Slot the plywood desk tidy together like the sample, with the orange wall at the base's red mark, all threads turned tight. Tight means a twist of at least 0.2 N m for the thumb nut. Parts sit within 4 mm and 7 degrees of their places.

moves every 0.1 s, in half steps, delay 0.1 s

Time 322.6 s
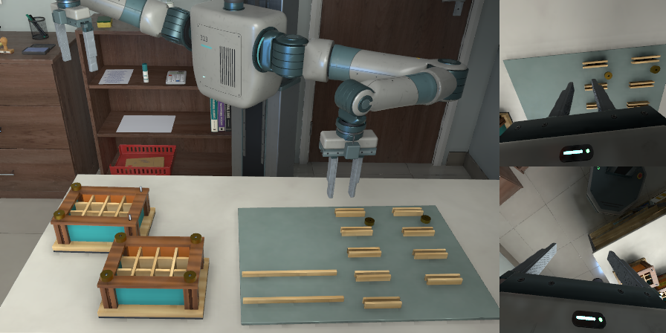C532 R379626600500600500577500436128e344580674 L572677503500600500599500512044e639615558

L591540499499484498500e522502566
Re499504498 L566528500499490498500e512502542
L535516500
hold
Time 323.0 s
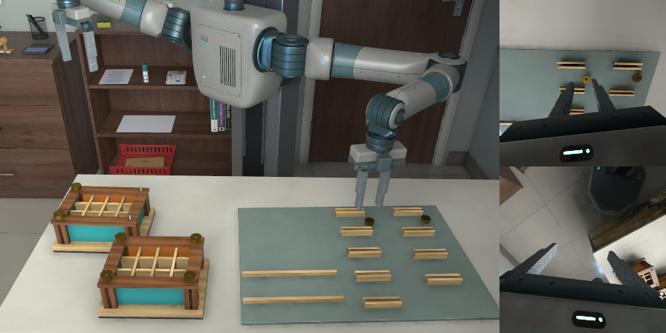C532 R379626600500600500577500436128e344581674 L588685502500600500598500521044e642616567

hold
hold
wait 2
L498496504
hold
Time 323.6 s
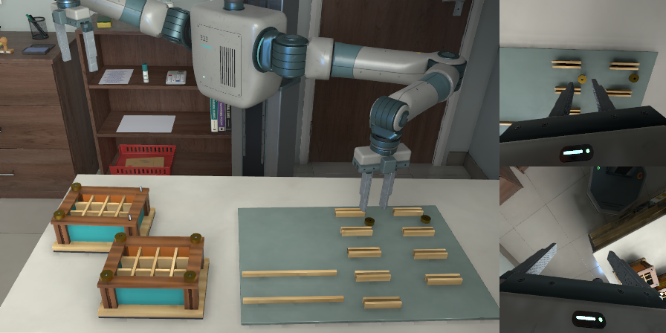C532 R379626600500600500577500436128e344581674 L588685502500600500598500521044e642616568

hold
hold
L499514503
L499530503
L499546503
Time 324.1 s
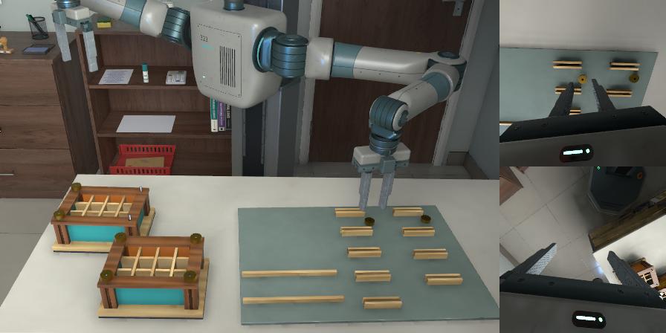C532 R379626600500600500577500436128e344581674 L588686502500600500598500521044e642616567

Re500498500 L499550503e500508496
L499548503
L501538502
L501524502
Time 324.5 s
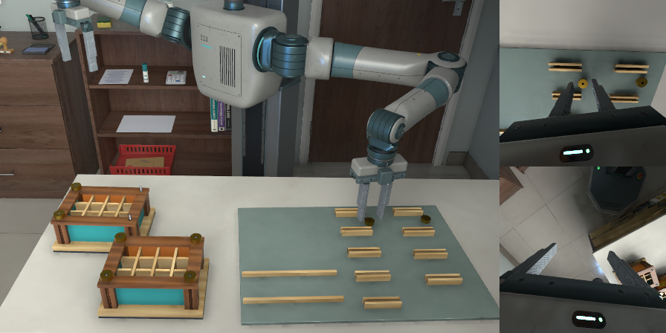C532 R379626600500600500577500436128e344581674 L588695502500600500598500521044e642617567

hold
hold
L499498503500500500460
L499496503500500500460
